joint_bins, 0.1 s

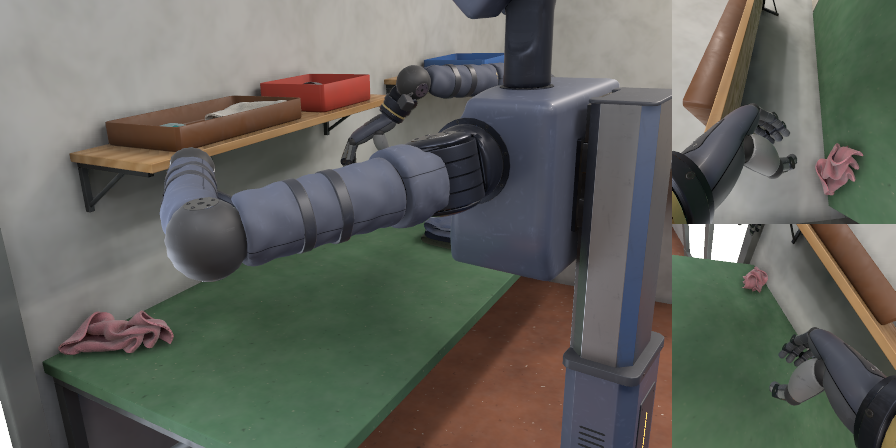R joints 100 57 -89 125 78 -64 38, 470 -140 293, 0 -1 -100, 82 57 0, 41, tips 15 19 124, 21 75 125, 4 75 125, -13 76 122, -28 77 109. L joints 78 71 -78 111 70 -34 -21, 601 280 276, 59 13 -80, -48 85 -22, 31, tips 15 -24 124, 21 -70 125, 4 -70 125, -12 -71 122, -32 -75 109. Torso joints 730. Base. Camera -366 957 647, 62 -72 -32, -77 -63 -5

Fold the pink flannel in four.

126 129 127 130 125 130 129 110 128 128 128 128 128 128 128 128 128 128 128 128 128 128 128 120 125 134 126 138 119 110 80 128 128 128 128 128 128 128 128 128 128 128 128 128 128 128 132 128 128 128
